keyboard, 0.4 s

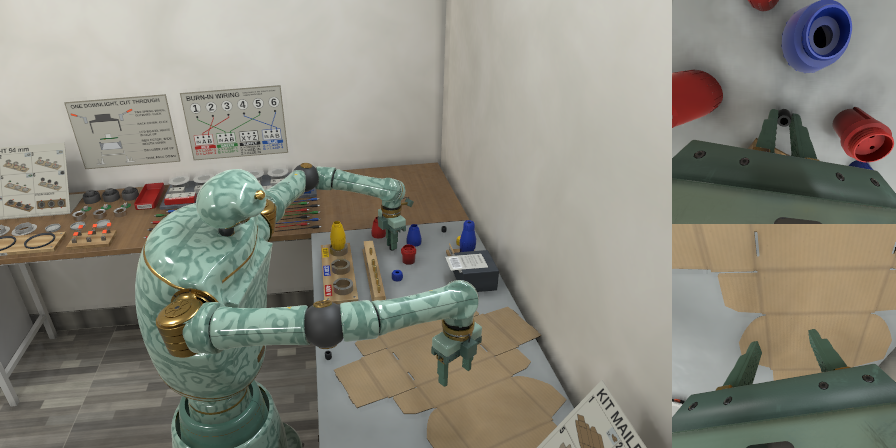R 214 935 928, 0 100 0, 81 0 58, 66. L 130 1023 1634, 0 100 0, 44 0 -90, 18. Base. Camera 1045, -3 49 87, 100 6 0

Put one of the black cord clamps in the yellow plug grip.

L> a2 r17 q1 x18
